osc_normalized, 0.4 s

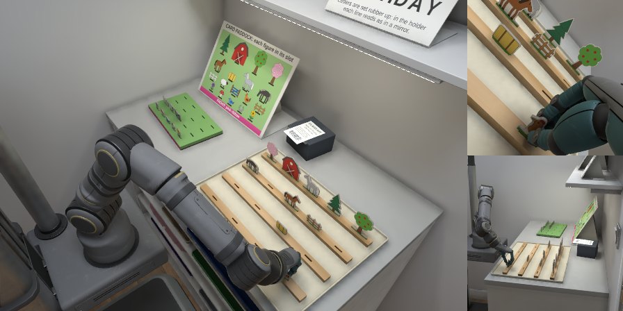R 354 -374 37, 9 0 -100, 100 0 9, 0, tips 13 34 104, 18 45 105, 3 45 105. Base. Camera 37 -617 769, 43 59 -68, 80 -59 -1

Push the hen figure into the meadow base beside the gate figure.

[0.006, 0.000, 0.041, 0.000, 0.000, 0.000, 1.00, 0.000, 0.000, 0.000, 0.000, 0.000, 0.000, 0.000, 0.000, 0.000, 0.000, 0.000, 0.000]
